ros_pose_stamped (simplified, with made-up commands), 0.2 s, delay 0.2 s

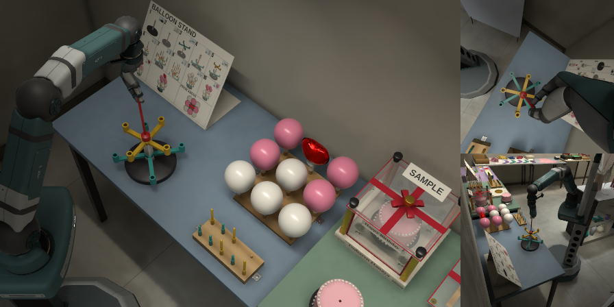R 314 464 338, 31 -52 -80, -42 68 -61, 1, tips 12 34 124, 17 56 125, 6 44 66. Base. Camera 574 -632 1597, 1 58 -82, 100 -1 1
pose: {position: {x: 0.3142, y: 0.4637, z: 0.3380}, orientation: {x: -0.259, y: 0.911, z: -0.308, w: 0.084}}
gripper: {position: 0.0009}
thumb: {thumb_x: 0.0118, thumb_y: 0.0341, thumb_z: 0.1238}
index: {index_x: 0.0173, index_y: 0.0560, index_z: 0.1247}
middle: {middle_x: 0.0063, middle_y: 0.0441, middle_z: 0.0658}
base: {forward: 0.0000, left: 0.0000, turn_left: 0.000}

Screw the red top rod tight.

pose: {position: {x: 0.3160, y: 0.4637, z: 0.3377}, orientation: {x: 0.188, y: 0.930, z: -0.311, w: -0.063}}
gripper: {position: 0.0000}
thumb: {thumb_x: 0.0192, thumb_y: 0.0489, thumb_z: 0.1189}
index: {index_x: 0.0184, index_y: 0.0452, index_z: 0.1208}
middle: {middle_x: 0.0063, middle_y: 0.0451, middle_z: 0.0629}
base: {forward: -0.0001, left: 0.0000, turn_left: 0.000}
